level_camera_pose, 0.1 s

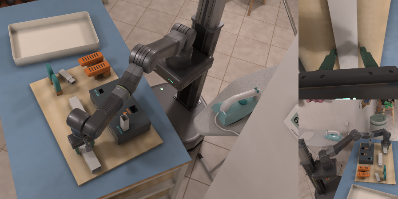R -206 1240 654, 0 100 0, -85 0 -52, 58. Base. Camera 1278, 5 80 60, 100 -6 0
R448810413500600500415500448058 B500500500

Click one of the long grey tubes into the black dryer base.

R448812413
